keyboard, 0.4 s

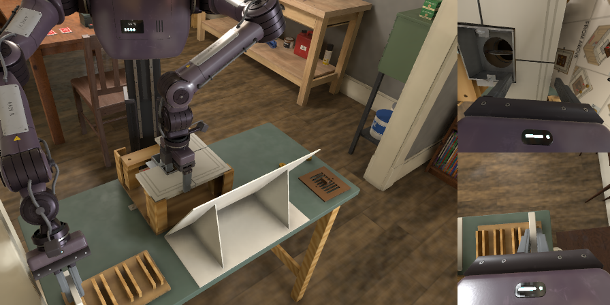R -272 726 392, 30 87 -40, -80 0 -60, 11. L -91 695 739, 0 100 0, 59 0 -80, 90. Base. Camera 846, 5 62 78, 100 -8 0

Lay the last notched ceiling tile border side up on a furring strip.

R> d5 r59 w15 e2 l3 x11 L> r61 w2 q2 j1
